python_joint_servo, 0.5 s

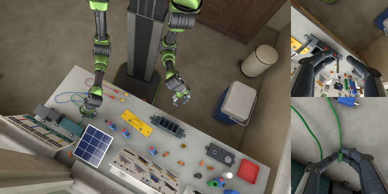R joints -15 12 78 -37 -73 -104, 577 -149 777, 6 4 -100, -59 80 0, 5, tips 0 -10 144, 12 12 146, -12 12 146. L joints 20 -18 135 -46 -105 -92, 322 400 941, 21 16 -97, -49 87 3, 34, tips 0 26 146, 12 -25 147, -12 -25 147. Torso joints 657. Base. Camera 843 241 2175, -36 -5 -93, -33 94 8
right.servo_j([-0.263, 0.209, 1.356, -0.652, -1.277, -1.815])
right.gripper.move(0.005)
right.move_thumb(0.000, -0.010, 0.144)
right.move_index(0.012, 0.012, 0.146)
right.move_middle(-0.012, 0.012, 0.146)
left.servo_j([0.345, -0.311, 2.360, -0.796, -1.828, -1.612])
left.gripper.move(0.034)
left.move_thumb(0.000, 0.026, 0.146)
left.move_index(0.012, -0.025, 0.147)
left.move_middle(-0.012, -0.025, 0.147)
torso.move(0.657)
base.move(0.000, 0.000, 0.000)

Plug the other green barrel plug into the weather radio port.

right.servo_j([-0.204, 0.315, 1.330, -0.497, -1.434, -1.766])
right.gripper.move(0.000)
right.move_thumb(0.000, 0.007, 0.136)
right.move_index(0.012, -0.003, 0.140)
right.move_middle(-0.012, -0.004, 0.140)
